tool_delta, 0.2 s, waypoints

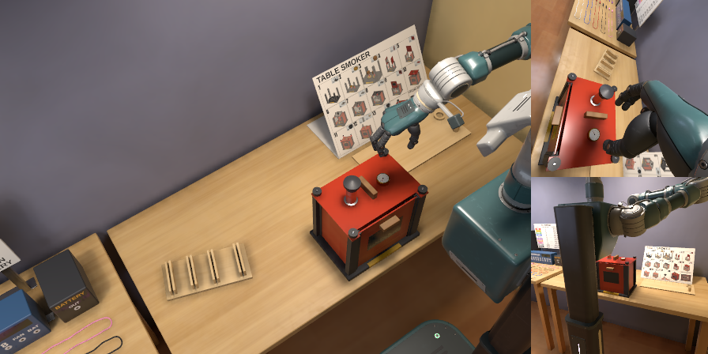R 232 1066 845, -1 100 1, -99 0 -16, 60, tips 15 9 125, 24 84 126, 7 84 125, -10 40 66, -22 39 60. Base. Camera 1477, -7 81 59, 100 9 0

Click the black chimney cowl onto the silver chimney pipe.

done
